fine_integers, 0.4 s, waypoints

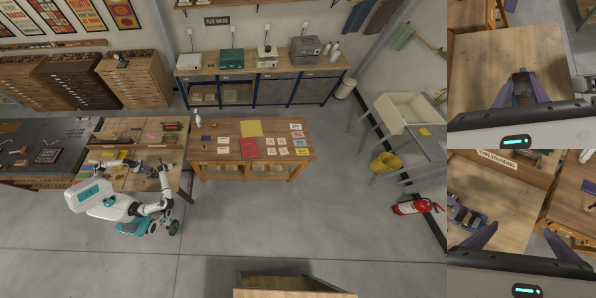R 508 -297 181, 47 22 -86, 42 -91 0, 128. L 447 -81 110, 11 -48 -87, -98 -21 0, 44. Base. Camera -9 -1036 1601, 48 14 -86, 18 -98 -6
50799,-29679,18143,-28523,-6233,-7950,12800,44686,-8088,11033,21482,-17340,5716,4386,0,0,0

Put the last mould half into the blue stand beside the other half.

50729,-29578,18201,-28482,-6236,-8075,12800,44780,-9751,7895,20993,-17746,5767,3187,-2,2,-2
